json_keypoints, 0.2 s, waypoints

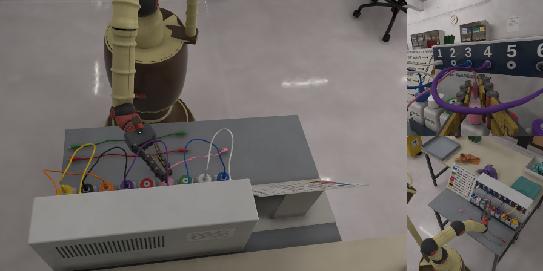R 694 195 893, 77 64 2, 64 -77 1, 14. Base. Camera 1243 291 1904, -57 1 -82, -10 99 8
{"arm": {"points": [602.5, 118.1, 891.0, 683.5, 208.2, 893.3, 705.3, 182.2, 893.6]}, "base": [0.0, 0.0, 0.000]}

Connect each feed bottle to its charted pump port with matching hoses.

{"arm": {"points": [602.4, 119.7, 891.1, 687.7, 204.7, 893.4, 700.8, 189.1, 893.6]}, "base": [0.2, 0.0, 0.000]}
